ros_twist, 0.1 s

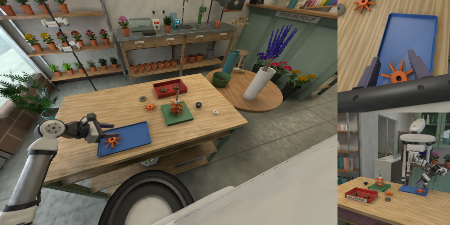R 628 119 81, 22 -67 -71, -95 -32 0, 55. Base. Camera 243 -28 561, 62 -24 -75, -36 -93 0

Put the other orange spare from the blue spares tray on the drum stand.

twist: {linear: {x: -0.011, y: 0.059, z: -0.028}, angular: {x: 0.00, y: 0.00, z: 0.00}}
gripper: {position: 0.055}
cmd_vel: {linear: {x: 0.000, y: 0.000}, angular: {z: 0.00}}
